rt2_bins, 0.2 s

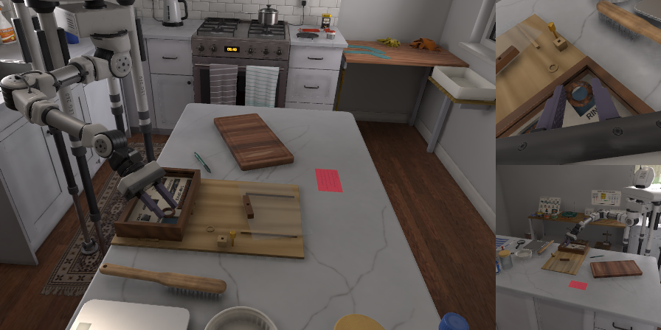R 881 -215 984, 81 16 -57, 19 -98 -1, 36. Base. Camera 1512 -570 1570, -59 60 -54, 70 71 3

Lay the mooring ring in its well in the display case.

0 130 127 121 128 128 130 194 128 128 128
